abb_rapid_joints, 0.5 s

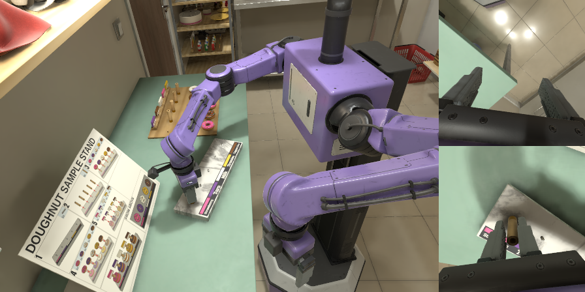R joints 86 -8 89 56 -60 -106 -96, 524 113 61, 0 0 -100, 23 -97 0, 23. L joints 32 125 147 127 89 90 -173, 334 440 171, 0 0 -100, -34 94 0, 94. Torso joints 772. Base. Camera 472 741 780, -7 -76 -65, -98 18 -10
T_ROB_R: MoveAbsJ [85.6,-8.5,89.4,55.5,-60.0,-106.2,-95.7], vmax, fine, tool0;
T_ROB_R: g_MoveTo 23.0;
T_ROB_L: MoveAbsJ [31.5,125.3,146.5,126.7,89.5,90.0,-172.5], vmax, fine, tool0;
T_ROB_L: g_MoveTo 94.0;
Set_torso [771.7];
Set_base [0.0,0.0,0.0];

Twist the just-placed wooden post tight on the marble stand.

T_ROB_R: MoveAbsJ [86.0,-8.0,88.3,56.3,-59.8,-104.6,-84.6], vmax, fine, tool0;
T_ROB_R: g_MoveTo 9.3;
T_ROB_L: MoveAbsJ [31.5,125.2,146.2,126.8,89.3,89.6,-172.4], vmax, fine, tool0;
Set_torso [773.6];
